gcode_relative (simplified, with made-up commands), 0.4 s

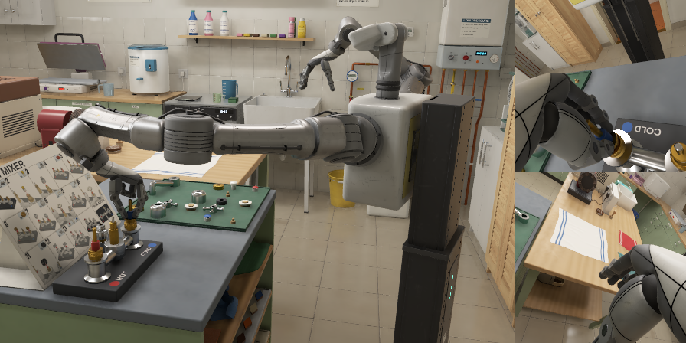R 445 -401 1238, 0 0 -100, 100 0 0, 104, tips 9 -10 133, 25 112 135, 7 113 135, -11 113 131. L 560 485 987, -5 0 -100, 49 87 -3, 9, tips 17 -38 134, 26 -62 135, 7 -64 134, -11 -47 60. Base. Camera -352 1361 1464, 49 -82 -28, -86 -52 2

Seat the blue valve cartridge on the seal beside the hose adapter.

T1 G91 G1 X0.1 Y-0.4 Z-0.2
T2 G91 G1 X-0.3 Y-0.1 Z-6.6 A0.1 B0.0 C9.8 S0.0
T2 M100 (thumb) 0.0 -0.6 -1.0
